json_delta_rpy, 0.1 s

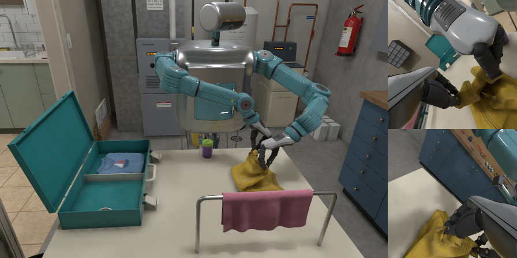R 418 138 921, 5 -15 -99, 10 98 -15, 0, tips 13 38 125, 21 48 125, 4 50 125. L 527 137 922, 9 -18 -98, -9 98 -19, 0, tips 15 -37 126, 22 -52 126, 1 -52 126. Base. Camera 1320 -206 1477, -89 8 -45, 8 100 1

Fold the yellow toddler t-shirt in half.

{"right": {"position": {"x": 0.9, "y": 6.8, "z": -5.2}, "rotation": {"roll": -0.5, "pitch": 0.4, "yaw": 0.0}}, "left": {"position": {"x": 0.1, "y": 7.1, "z": -6.0}, "rotation": {"roll": -0.3, "pitch": 0.0, "yaw": 0.0}, "thumb": {"thumb_x": -0.1, "thumb_y": -0.6, "thumb_z": -0.9}}}
